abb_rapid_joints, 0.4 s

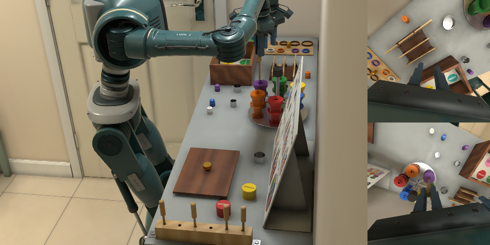R joints 90 18 -80 90 -90 100 50, 461 -30 218, -1 1 -100, -37 93 1, 12. L joints 90 39 -94 86 -89 86 -9, 520 206 141, 0 0 -100, -83 -55 0, 29. Torso joints 456. Base. Camera 284 -1763 1009, -5 86 -52, 100 1 -8
T_ROB_R: MoveAbsJ [89.7,18.0,-79.7,89.9,-89.9,99.9,49.9], vmax, fine, tool0;
T_ROB_R: g_MoveTo 11.7;
T_ROB_L: MoveAbsJ [90.3,39.4,-94.3,86.4,-89.4,86.1,-9.4], vmax, fine, tool0;
T_ROB_L: g_MoveTo 28.6;
Set_torso [455.8];
Set_base [0.0,0.0,0.0];

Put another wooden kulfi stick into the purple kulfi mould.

T_ROB_R: MoveAbsJ [87.8,17.8,-81.3,89.8,-92.2,97.8,49.7], vmax, fine, tool0;
T_ROB_R: g_MoveTo 0.0;
Set_base [-0.1,-0.2,0.0];
